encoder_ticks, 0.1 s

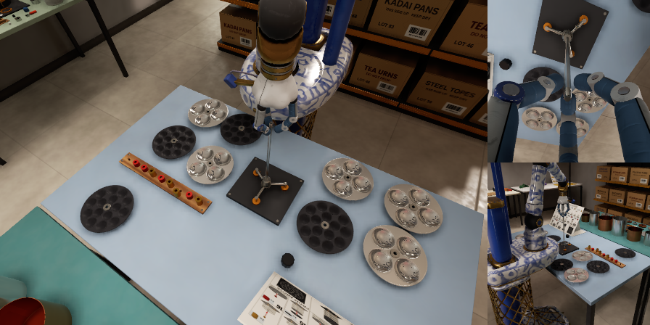R joints -9 10 18 113 -4 58 -140, 406 164 1077, -1 -1 -100, -98 19 1, 14, tips 0 -15 146, 13 8 147, -13 7 146. Torso joints 585. Base. Camera 783 338 1515, -48 -33 -82, -53 85 -3
1943,2164,2251,3330,2004,2711,454,14,0,-15,146,13,8,147,-13,7,146,585,0,0,2048

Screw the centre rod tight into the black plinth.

1967,2168,2277,3327,2001,2714,235,14,0,-15,147,13,8,146,-13,6,146,585,0,0,2048
